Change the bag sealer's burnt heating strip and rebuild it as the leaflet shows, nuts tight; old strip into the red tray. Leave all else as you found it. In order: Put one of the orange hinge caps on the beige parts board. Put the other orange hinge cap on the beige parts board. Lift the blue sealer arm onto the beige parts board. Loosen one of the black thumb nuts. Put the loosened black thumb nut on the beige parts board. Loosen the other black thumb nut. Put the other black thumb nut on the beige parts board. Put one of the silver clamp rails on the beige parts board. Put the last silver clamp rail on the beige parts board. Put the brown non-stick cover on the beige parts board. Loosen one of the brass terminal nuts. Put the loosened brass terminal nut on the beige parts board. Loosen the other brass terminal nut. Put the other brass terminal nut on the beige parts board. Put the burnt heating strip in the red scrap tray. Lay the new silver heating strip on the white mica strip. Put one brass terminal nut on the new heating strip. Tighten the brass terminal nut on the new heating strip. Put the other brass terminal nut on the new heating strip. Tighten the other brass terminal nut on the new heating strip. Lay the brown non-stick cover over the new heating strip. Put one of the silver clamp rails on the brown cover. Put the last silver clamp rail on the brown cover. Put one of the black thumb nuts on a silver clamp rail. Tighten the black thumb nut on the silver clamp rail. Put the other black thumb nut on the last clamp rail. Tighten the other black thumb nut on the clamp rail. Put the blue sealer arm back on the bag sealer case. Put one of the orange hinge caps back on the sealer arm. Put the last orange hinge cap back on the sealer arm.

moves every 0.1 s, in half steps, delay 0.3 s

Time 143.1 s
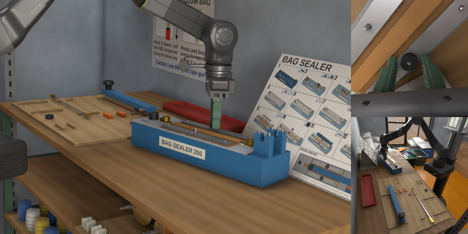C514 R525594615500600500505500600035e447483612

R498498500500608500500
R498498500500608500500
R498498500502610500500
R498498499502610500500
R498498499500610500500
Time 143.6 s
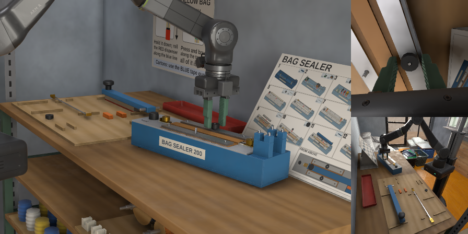C514 R525594615500600500589500545035e447483612

R498498500500610500500
R496498501500602500465
R496498499500562500500
hold
hold
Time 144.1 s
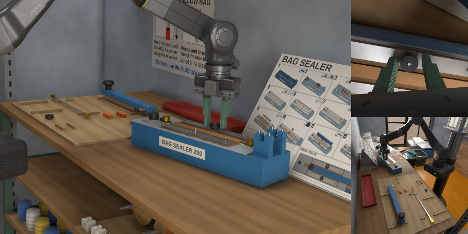C514 R525594615500600500583500444035e448483612

R498498500
hold
R498498500500494500500
R498498500500454498500
R498498500500412498500
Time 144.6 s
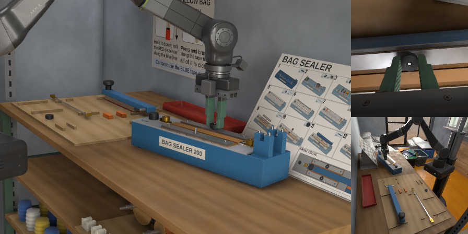C514 R525594615500600500572500431023e447483612

R498498500500394498500
R498498500500390498500
R498498500500390498500
R498498500500390498500
R496498501500390498500
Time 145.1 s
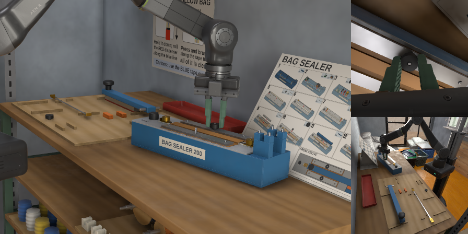C514 R525594615500600500599500490023e448483612

R496498501500390498500
R496498501500390500500
R496498501500392500500
R496498501502392500500
R496498501502390500500
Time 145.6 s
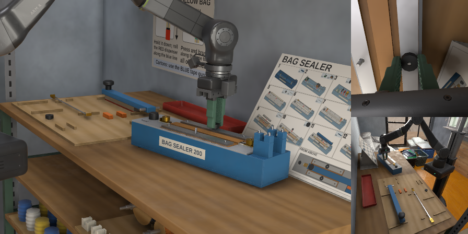C514 R525594615500600500557500582023e448483612

R496498499500390500500
R496498499500390500500
R496498499500390500500
R496498499500390500500
R496498499500392500500
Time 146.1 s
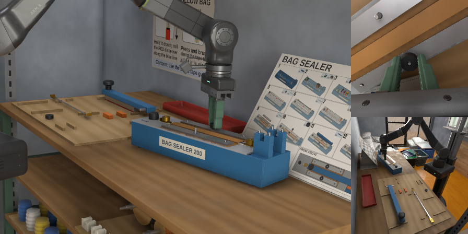C514 R525594615500600500457500590023e448483612

R496498499500392500500
R496498499500390500500
R498498499500390500500
R498498499500390500500
R498498499500390500500
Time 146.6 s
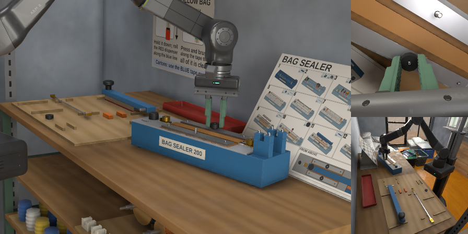C514 R525594615500600500400500507023e447483612

R498498499500390500500
R498498499500392500500
R498498499500392500500
R498498499500398500500
R498498500500436498500
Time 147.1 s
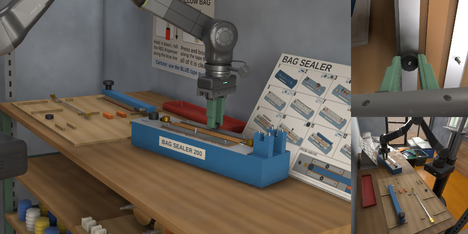C514 R525593615500600500445500416023e447483612

hold
hold
R498498499500500500500
hold
hold
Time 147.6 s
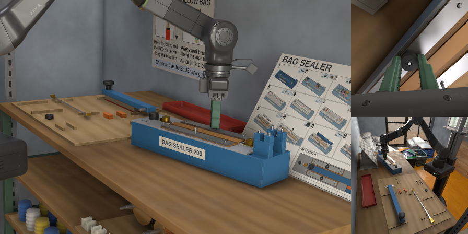C514 R524593615500600500501500400023e447483612

R498498500500500500512
hold
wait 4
R498496499500508498500
R498498499500546500500
R496498501500588500500
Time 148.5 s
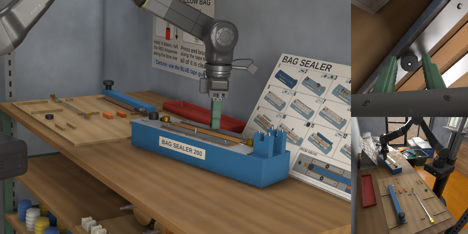C514 R525593615500600500501500400035e448483612

R496498501500606500500
R496496501500610500500
R498498499500610500500
R498498499500610500500
R498498499500610500500
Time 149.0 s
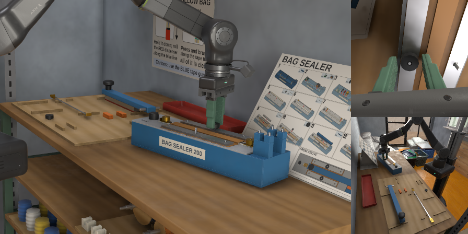C514 R524593615500600500439500421035e447483612

R498498500500608500500
R498498500500608500500
R496498501500610500500
R496498501500610500500
R498498500500610500500
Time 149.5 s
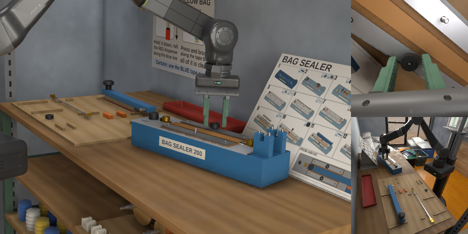C514 R525593615500600500401500514035e447483612

R498498499500610500500
R498498499500608500500
R498498500500608500500
R498498500500610500500
R496498501502610500500
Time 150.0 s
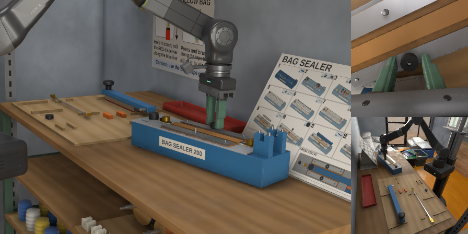C514 R525593615500600500464500593035e447483612

R496498499502610500500
R498498499500610500500
R498498499500608500500
R498498500500608500500
R498498500500610500500
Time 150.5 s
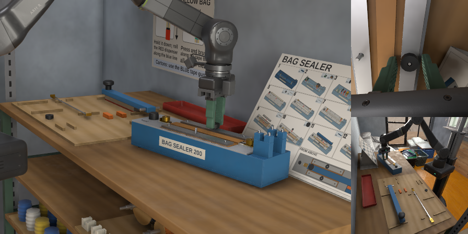C514 R524593615500600500564500577035e447483612

R498498500500610500500
R496498501500610500500
R496498499500610500500
R498498499500602500465
R498498499500562500500
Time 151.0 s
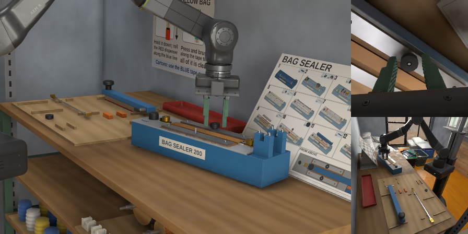C514 R525593615500600500598500483035e447483612

R498498500500520498500
hold
R496498501500500500500
hold
R498498499500492500500
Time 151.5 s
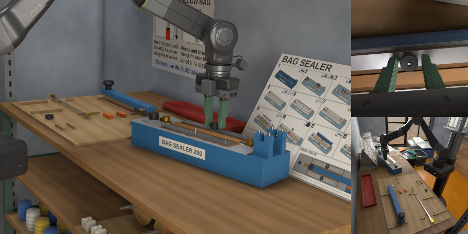C514 R525593615500600500572500430024e447483612

R498498499500452500500
R498498499500412500500
R498498499500394500500
R498498499500390500500
R498498499500390500500
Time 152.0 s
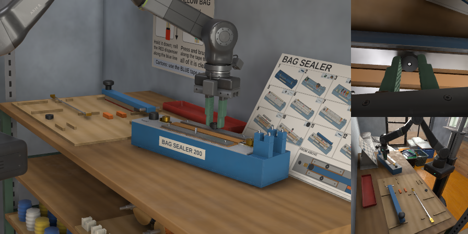C514 R525593615500600500587500451023e447483612

R498498499500392500500
R498498499500392500500
R498498499500390500500
R498498499500390500500
R498498500500390498500
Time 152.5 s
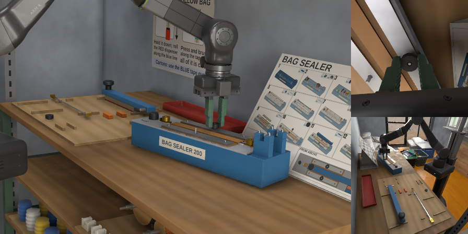C514 R525593615500600500586500551023e447483612

R498498500500390498500
R498498500500390498500
R498498499500390498500
R498498499500390500500
R498498500500390500500
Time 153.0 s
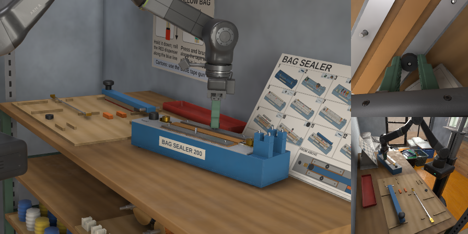C514 R525593615500600500498500600023e448483612

R498498500500392498500
R498498500500392498500
R498498500500390500500
R498498500500390500500
R498498500500390500500
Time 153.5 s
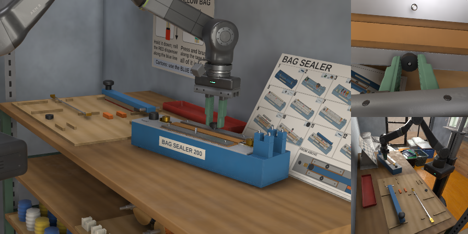C514 R525593615499600500412500548023e448483612

R498498500502390500500
R498498500502390500500
R496498501500390500500
R496498501500390500500
R496498501502390500500
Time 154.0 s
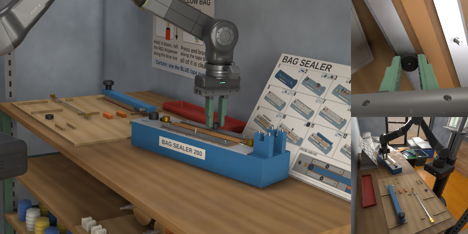C514 R525593615500600500416499447023e448483612

R496498499502398500500
R496498499500438500500
R496498499500480500500
hold
hold
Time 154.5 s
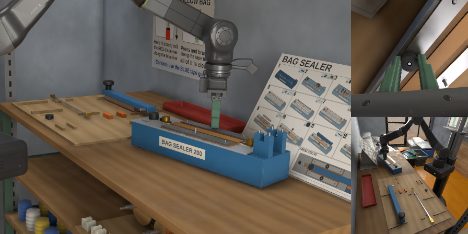C514 R525593615500600499498499400023e447483612

R496498501500500500512
hold
hold
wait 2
R498498499
R498498499500526500500
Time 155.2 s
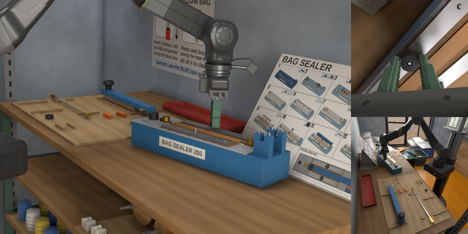C514 R525593615500600499502499400035e447483612

R498498499500572500500
R498498500500600500500
R498498500500608500500
R498498500500610500500
R498496499500610498500
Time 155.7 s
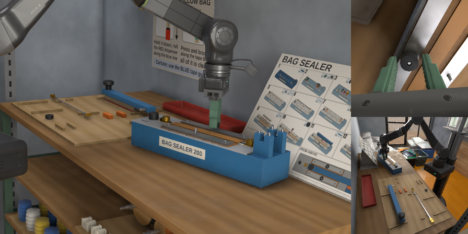C514 R524593615500600500466499406035e447483612

R498496499500610498500
R496498501500610500500
R496500501500608500500
R498498500500608500500
R498498499500610500500
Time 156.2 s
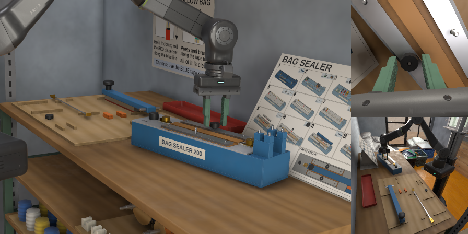C514 R525593615500600500401500483035e447483612

R498498499500610500500
R498498500500610500500
R498498500502610500500
R496498501502608500500
R496496499500608500500
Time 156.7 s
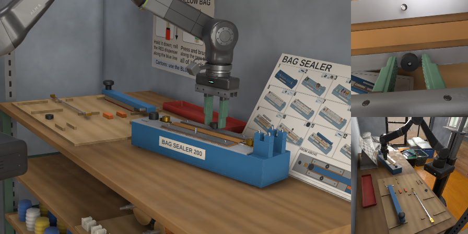C514 R525593615500600500437500577035e447483612

R498498499500610500500
R498498500500610500500
R498498500500610500500
R498498500500610500500
R498498499500608500500
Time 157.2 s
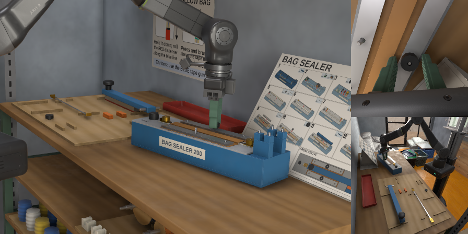C514 R525593615500600500536500593035e447483612

R496498499500608500500
R496498501500610500500
R498498500500610500500
R498498500500610500500
R498498499500610498500
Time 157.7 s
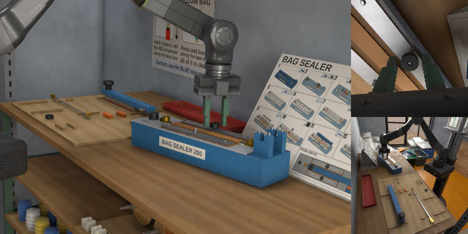C514 R524593615500600500599500514035e447483612

R498498499500584498465
R496498501500538500500
hold
R498498500
hold
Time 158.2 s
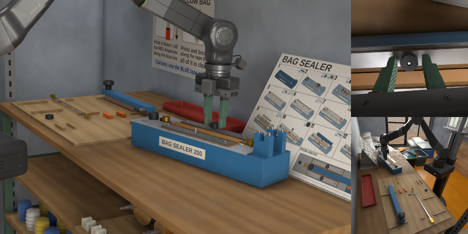C514 R525593615500600500572500431035e447483612

hold
R498498500500476500500
R498498500500430498500
R498498500501400498500
R498498500500392500500
R498498500500390500500
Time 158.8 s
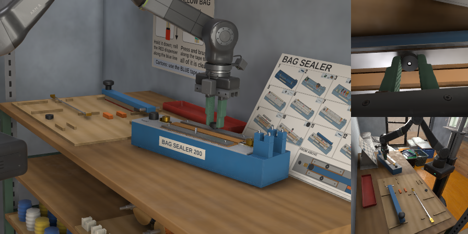C514 R525593615500600500577500436023e447483612

R498498500502390500500
R498498500502392500500
R498498500500392500500
R496498501500390500500
R496498501502390500500
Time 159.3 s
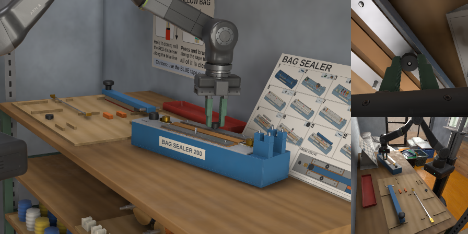C514 R525593615500600500595500532023e447483612

R496498501500390500500
R496498501500390500500
R496498499500390500500
R496498499500390500500
R496498499500390500500
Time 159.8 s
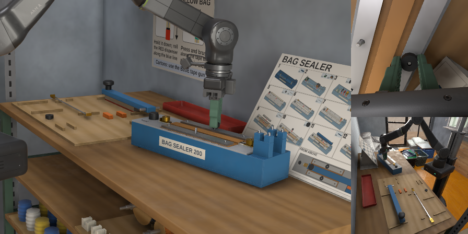C514 R525593615500600500519500598023e447483612

R496498499500392500500
R496498499500392500500
R496498499500390500500
R498498499500390500500
R498498499500390500500
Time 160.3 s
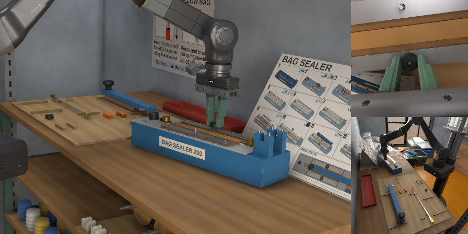C514 R525593615500600500424500565023e447483612

R498498499500390500500
R498498499500390500500
R498498500500390500500
R498498500500392500500
R498498500500392500500
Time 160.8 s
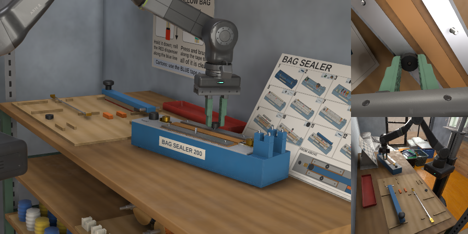C514 R525593615500600500406500465023e447483612

R498498499500390500500
R498498499500414500500
R498498499500460500500
hold
hold
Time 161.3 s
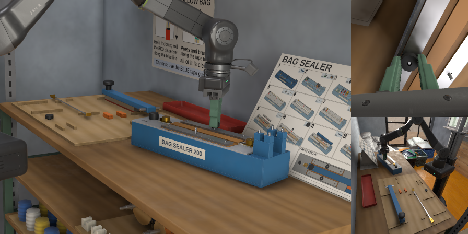C514 R525593615500600500484500401023e447483612

R498498500500500498512
hold
hold
hold
R496498499500508500500
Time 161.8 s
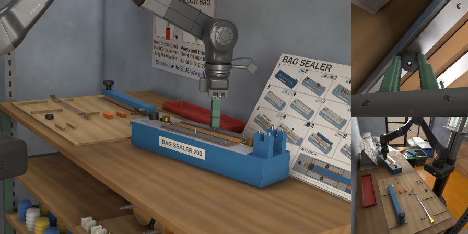C514 R525593615500600500502500400023e447483612

R496498499500548500500
R498498500500590500500
R498498500500606500500
R496498501500608500500
R496496499500610500500
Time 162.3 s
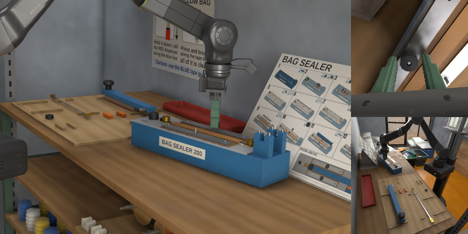C514 R525593615500600500476500403035e447483612

R498496499500610500500
R498498500500610500500
R498500500500608500500
R498498500500608500500
R498498499500610500500
